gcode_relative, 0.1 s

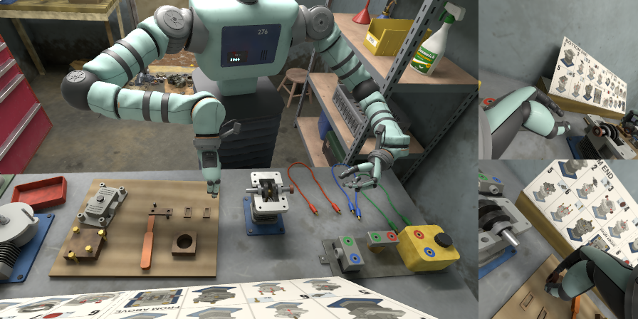R 471 -205 136, 0 0 -100, 98 -19 0, 10, tips 13 23 104, 13 54 105, 6 38 53. L 541 136 157, -19 -95 -26, -98 20 0, 5, tips 13 -26 104, 13 -52 105, 5 -37 62. Base. Camera 871 -292 678, -65 24 -72, 29 96 6

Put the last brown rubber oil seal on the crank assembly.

T1 G91 G1 X3.8 Y18.3 Z2.0 A0.0 B0.1 C-0.2 S0.0
T2 G91 G1 X0.1 Y0.3 Z-0.1 A0.0 B0.0 C0.0 S5.7
